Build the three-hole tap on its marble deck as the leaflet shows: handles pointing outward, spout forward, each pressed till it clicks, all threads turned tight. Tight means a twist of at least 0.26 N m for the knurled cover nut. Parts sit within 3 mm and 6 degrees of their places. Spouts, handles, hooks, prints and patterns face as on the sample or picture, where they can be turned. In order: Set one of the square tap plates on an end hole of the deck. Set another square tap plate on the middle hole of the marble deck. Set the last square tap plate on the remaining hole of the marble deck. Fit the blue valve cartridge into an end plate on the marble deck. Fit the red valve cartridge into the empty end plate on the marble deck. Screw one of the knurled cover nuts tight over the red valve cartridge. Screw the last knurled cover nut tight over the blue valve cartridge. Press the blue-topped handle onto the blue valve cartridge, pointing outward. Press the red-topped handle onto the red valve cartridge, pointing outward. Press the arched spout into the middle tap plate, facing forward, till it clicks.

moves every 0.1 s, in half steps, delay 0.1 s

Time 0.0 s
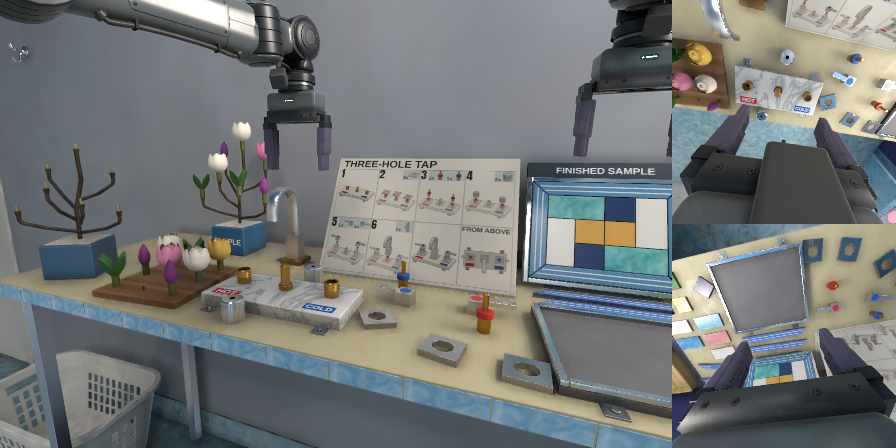C511 R599500370500600500407500537094e542452300 L483506413500600500593500463094e425453343

hold
B502504504
B506515515
B511529530
B515541542
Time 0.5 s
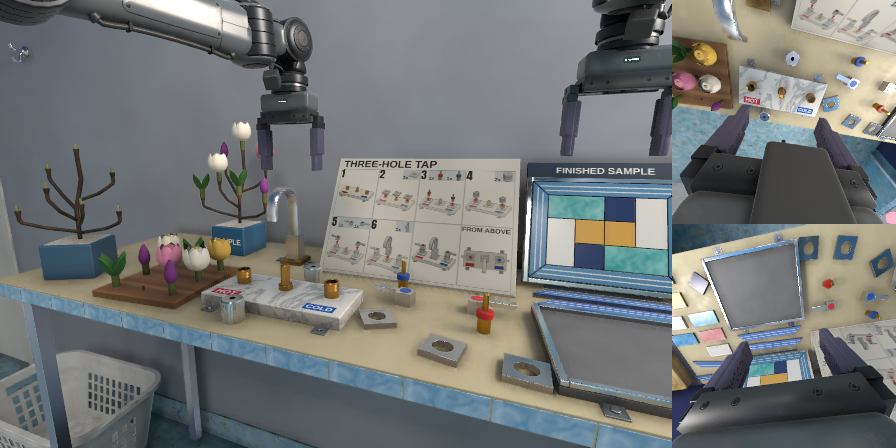C511 R594500377500600500406500534094e540452304 L477506416500600500594500466094e423453344

B518549550
B519554554
B519553554
B517547549
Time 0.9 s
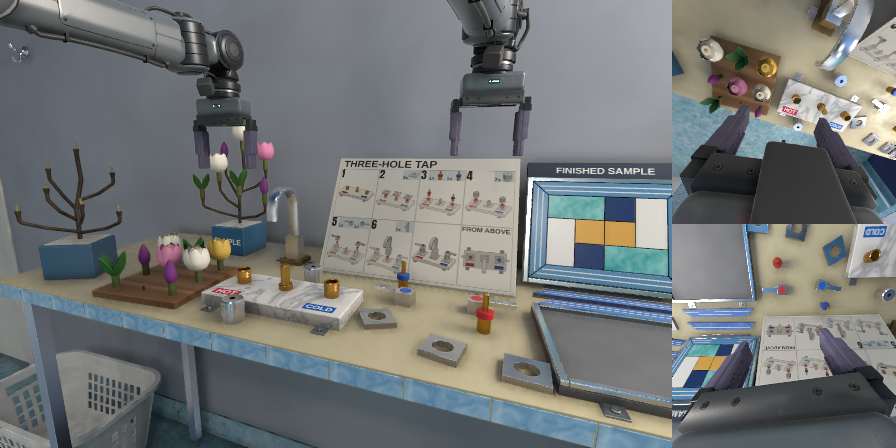C511 R562500411500600500402500519094e522452328 L440506431500600500598500481094e400453351

B514538540
B509526527
B504511512
hold
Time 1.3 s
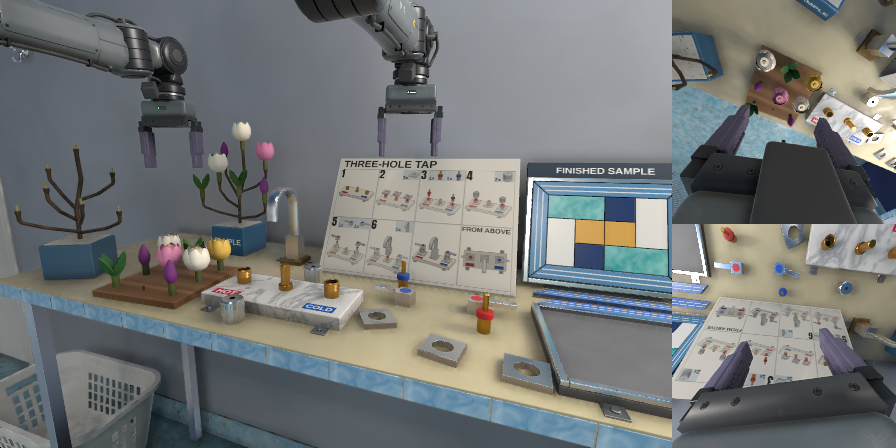C511 R536500431500600500400500508094e503452347 L413506438500600500600500492094e379453354

hold
hold
hold
hold
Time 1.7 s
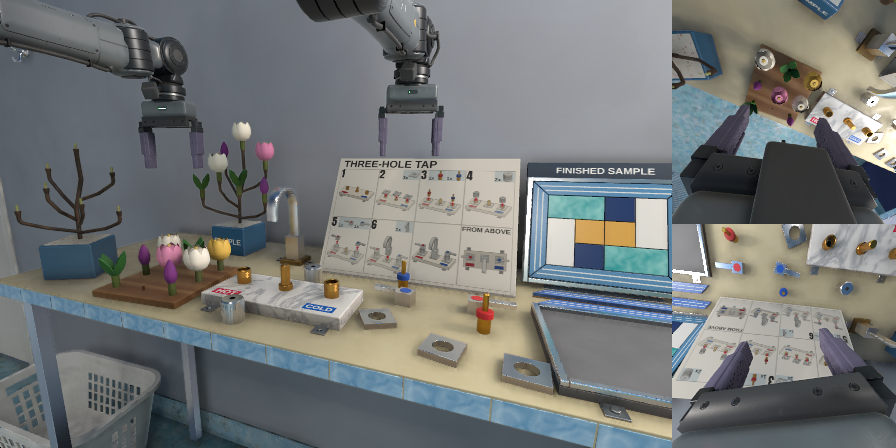C511 R538500430500600500400500508094e503452347 L414506438500600500600500492094e379453354

hold
R500502500 L500502500
R500514500e500514500 L500514500e500514500
R500532500e500532500 L500530500e500532500
R500544498e500542500 L500544498e500542500
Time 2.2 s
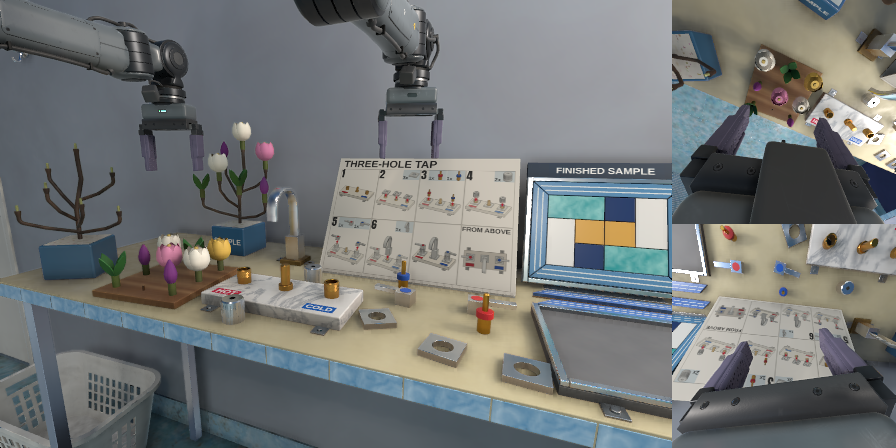C511 R538503430500600500400500508094e503453347 L414509438500600500600500492094e379454354

R500548500e500542500 L500550500e500542500
R500550500e500542500 L500550500e500540500
R500542500e500540500 L500542500e500540500
R500530500e500540500 L500528500e500540500
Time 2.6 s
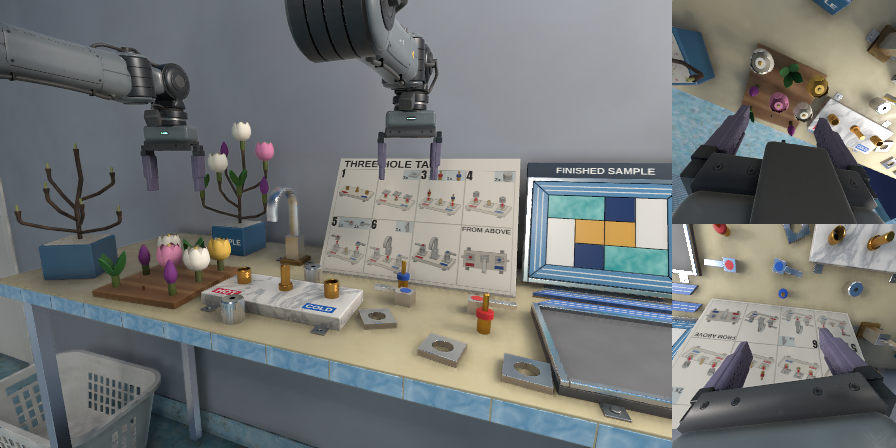C511 R538513430500600500400500508094e503463347 L414519438500600500600500492094e379463354

Re500526502 L500512500e500526500
hold
hold
L500502500
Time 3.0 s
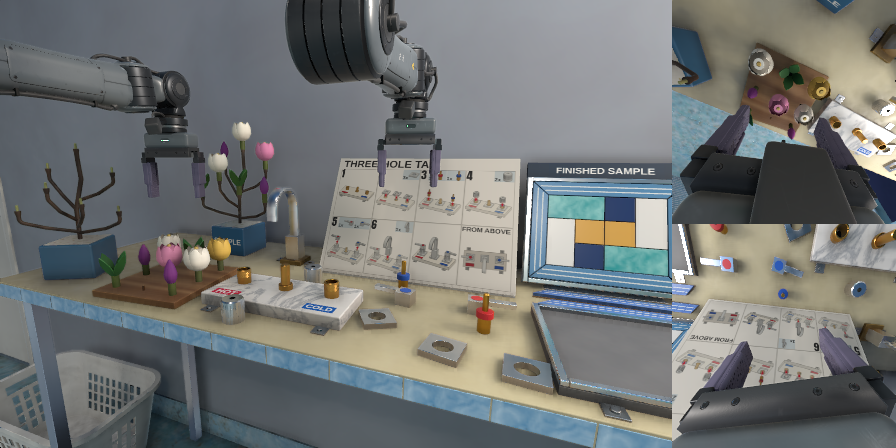C511 R538516430500600500400500508094e503468347 L414522438500600500600500492094e379469354

hold
R500502498500498500478 L498500498
R505508483500494500500 L490496492
R511516465500486500500 L477494480
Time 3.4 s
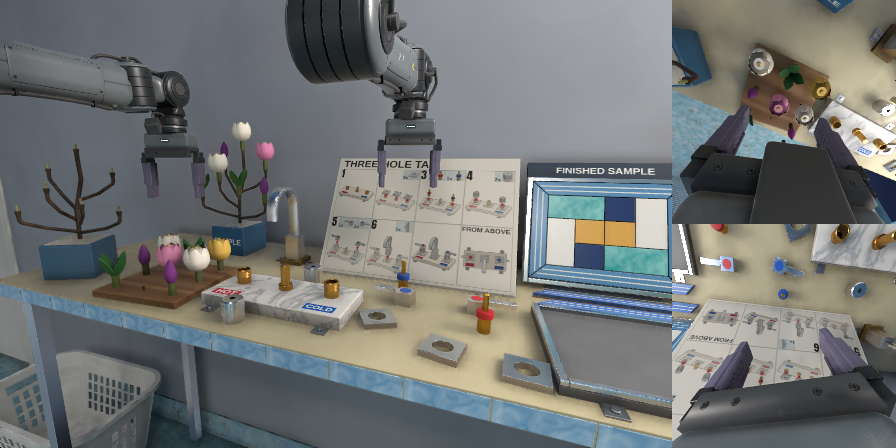C511 R538516430500600500400500507094e503468347 L414522437500600500600500492094e379469354

R517528437500476500500 L460490464
R521538418500468500500 L447486454
R524546403500462500500 L443490453
R529546398500460500500 L448498458
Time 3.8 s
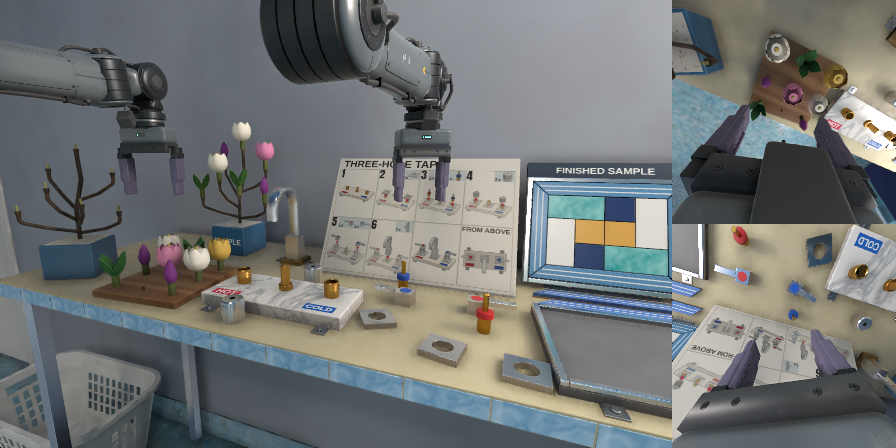C511 R542523415500600500401500487072e499470338 L404519429500600500600500492094e375470345

R531546395500458500500 L465508471
R531548393500458500500 L485516485
R531548393500458498500 L495516497
R531546393500458498500 L498510500
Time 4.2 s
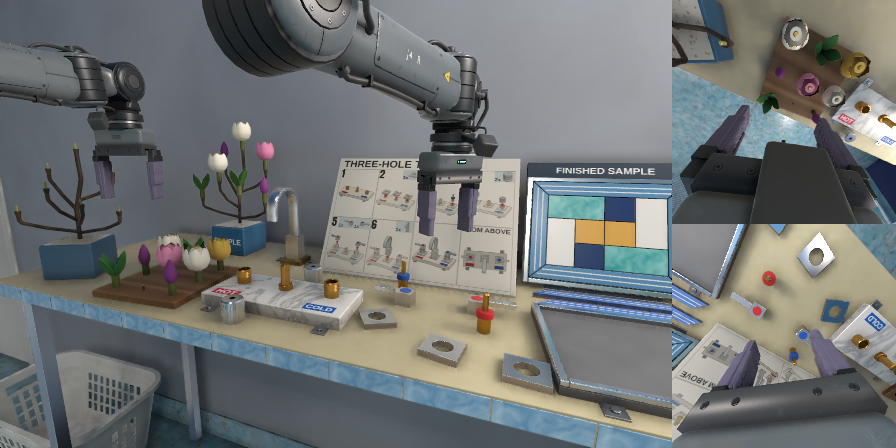C511 R549533392500600500410500456072e491470325 L398521424500600500600500492094e373470337

R531546393500458500500
R531548395500456500500
R530548400500448500500
R529548404498444500500
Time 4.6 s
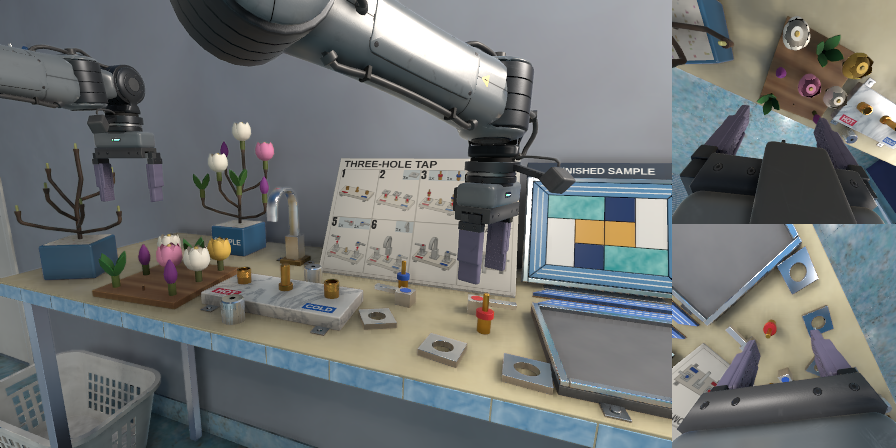C511 R555544368500600500430500428072e487469317 L398522424500600500600500492094e372470337

R525548415498458500500
R522546430500476500500
R513542454500488500500e518494470
R507536474500494500500
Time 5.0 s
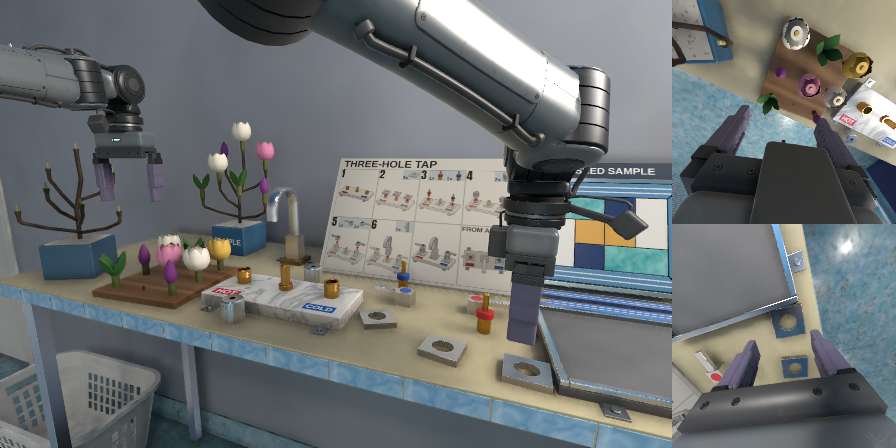C511 R560554351500600500452500412072e493468307 L398522424500600500600500492094e372470337

R502524489
R502510498500498498500
R500504502
hold
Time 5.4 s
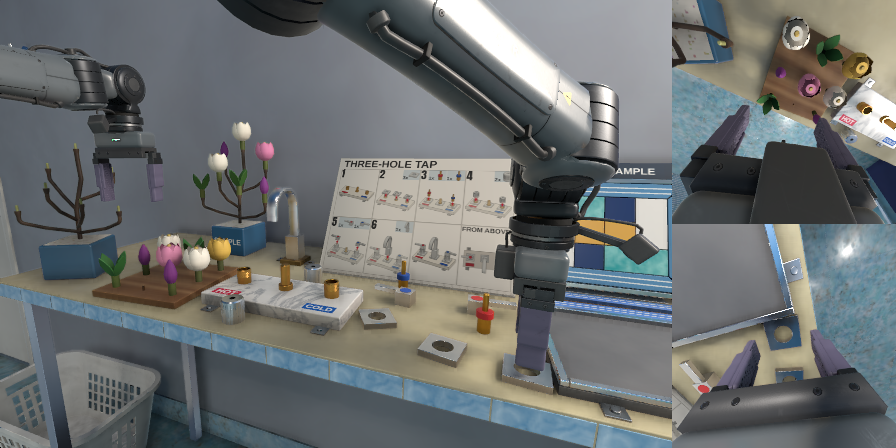C511 R561559349500600500455500411072e495467304 L398522424500600500600500492094e372471337

hold
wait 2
R500510500
R500522500502502500500
R502530500
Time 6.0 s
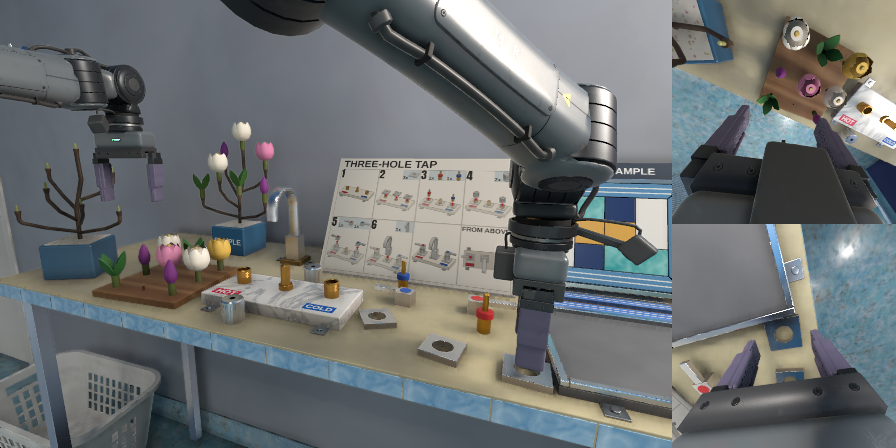C511 R561560349500600500455500411072e496467304 L398522424500600500600500492094e372471337

R500534500
R500528500
R500520500
hold
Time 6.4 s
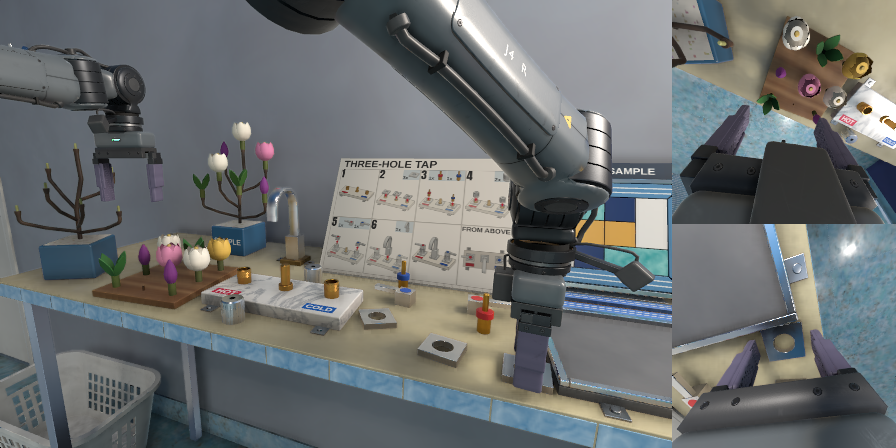C511 R561566349500600500454500411072e499467304 L398522424500600500600500492094e372471337

hold
hold
R500500498500500500470
hold
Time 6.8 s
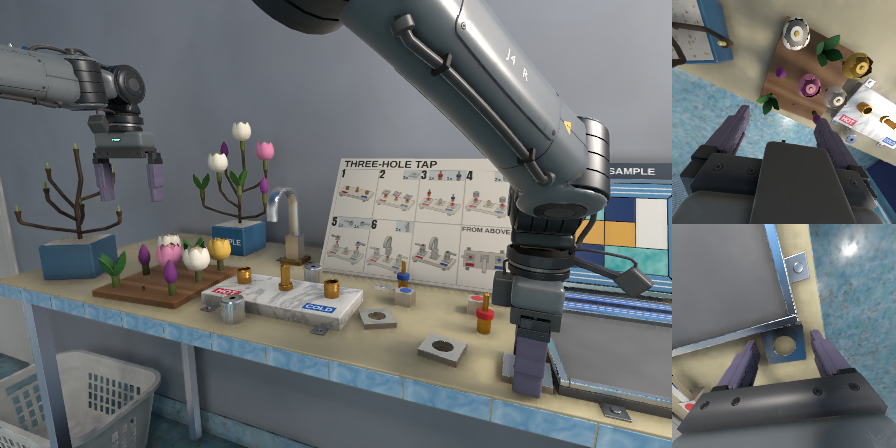C511 R561567349500600500454501411072e500467304 L398522424500600500600500492094e372471337

R500502500
hold
hold
hold
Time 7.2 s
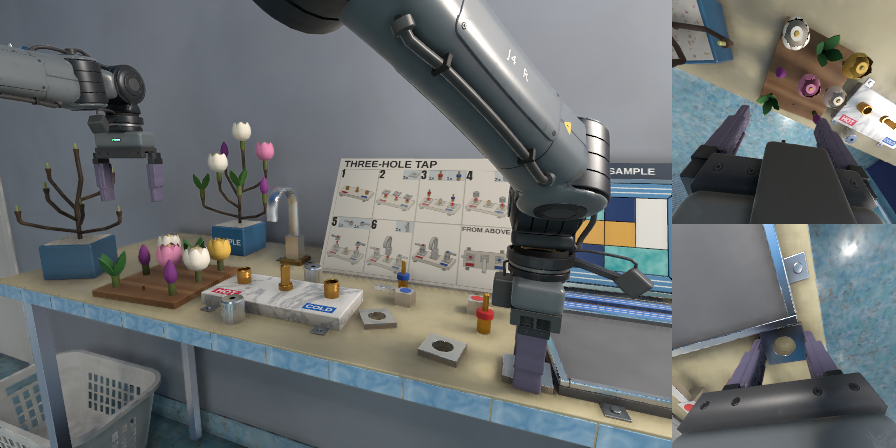C511 R561568349500600500454501411053e500467304 L398522424500600500600500492094e372471337

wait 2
R498486502
R491472506
R472468522
R449470539
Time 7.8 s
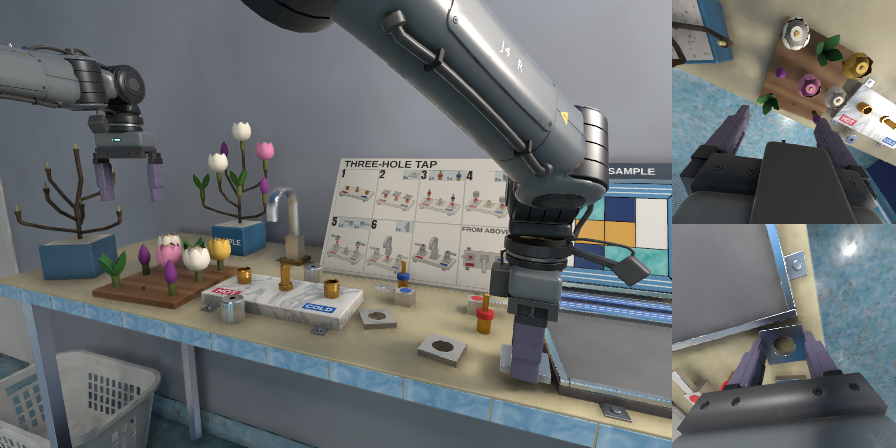C511 R560564350501600500454501411053e498467303 L398522424500600500600500492094e372471337

R430472558500496502500e455500501
R420474564500494502500e461498500
R414476569500496500500e472496494
R414476567500496500500e482496492
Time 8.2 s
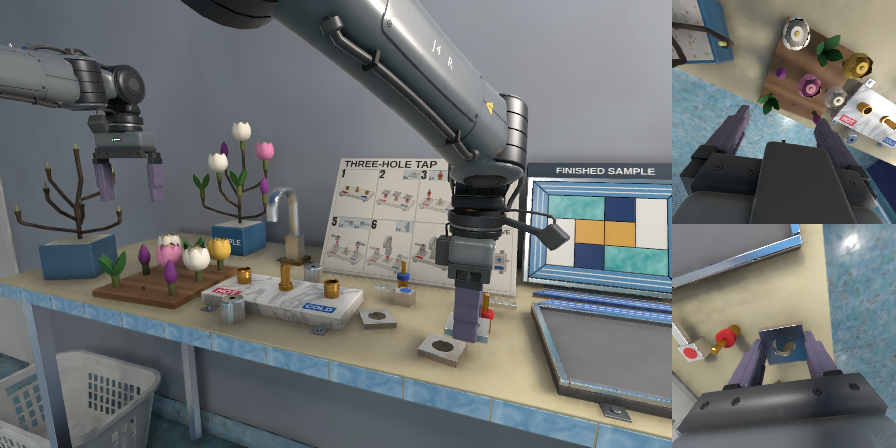C511 R544557363500600500456500410053e490467303 L398522424500600500600500492094e372471337

R414478567500496500500e492498493
R414478569500496500500
R414478567500496500500
R414478567500496500500
